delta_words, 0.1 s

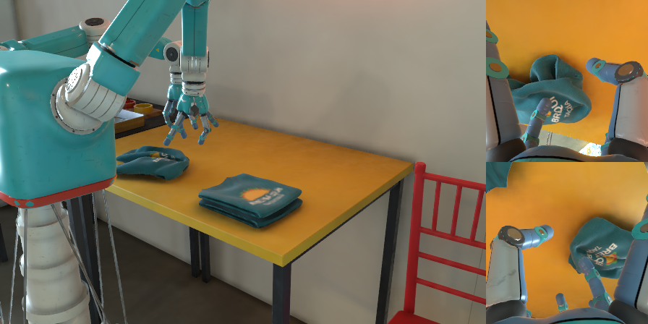R -140 400 1241, -7 99 7, -79 -10 61, 45, tips 0 -29 123, 96 0 108, 0 30 123, -96 0 108. L -191 416 1442, 0 100 0, 86 0 51, 60, tips 0 37 123, 92 0 112, 0 -37 123, -94 0 111. Base. Camera 534, 0 36 93, 100 1 0

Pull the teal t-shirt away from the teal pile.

R right 0 open 1t500499500i500500500m500500500r500500500 L right 6 down 5 near 14 cw 6 close 1t500500500i504500496m500500500r497500497
